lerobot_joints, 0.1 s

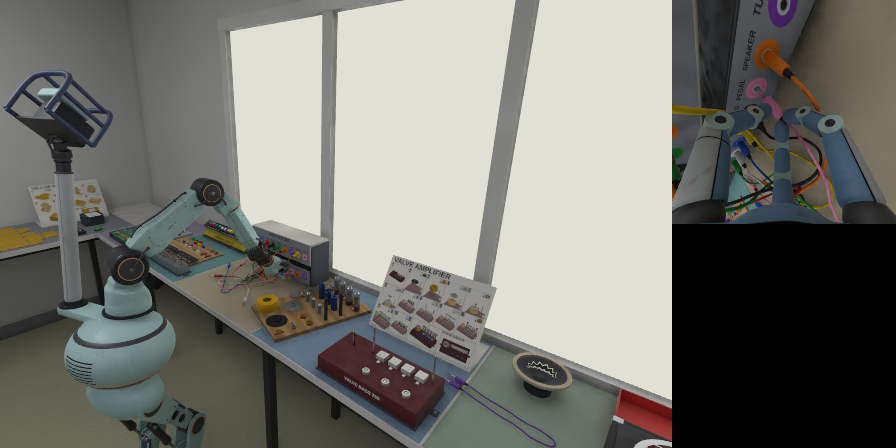R joints 29 43 103 -49 -22 -131, 583 -270 52, 68 -10 -73, -66 35 -66, 12, tips 0 -24 147, 9 3 144, -9 2 145. Torso joints 284. Base. Camera -872 -1080 857, 89 33 -31, 35 -94 2
{"j1.pos": 29.1, "j2.pos": 42.9, "j3.pos": 103.5, "j4.pos": -49.3, "j5.pos": -22.3, "j6.pos": -131.1, "grip.pos": 9, "thumb_x.pos": 0.0, "thumb_y.pos": -24.3, "thumb_z.pos": 147.0, "index_x.pos": 8.5, "index_y.pos": 2.6, "index_z.pos": 144.3, "middle_x.pos": -8.9, "middle_y.pos": 1.9, "middle_z.pos": 144.7, "t1.pos": 283.6, "forward.pos": 0.0, "left.pos": 0.0, "turn_left.pos": 0.0}

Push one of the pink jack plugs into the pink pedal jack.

{"j1.pos": 29.1, "j2.pos": 42.9, "j3.pos": 103.4, "j4.pos": -49.3, "j5.pos": -22.2, "j6.pos": -131.0, "grip.pos": 0, "thumb_x.pos": 0.0, "thumb_y.pos": -24.5, "thumb_z.pos": 147.0, "index_x.pos": -3.4, "index_y.pos": 0.8, "index_z.pos": 138.3, "middle_x.pos": 1.6, "middle_y.pos": 0.0, "middle_z.pos": 138.8, "t1.pos": 283.6, "forward.pos": 0.1, "left.pos": -0.1, "turn_left.pos": 0.0}
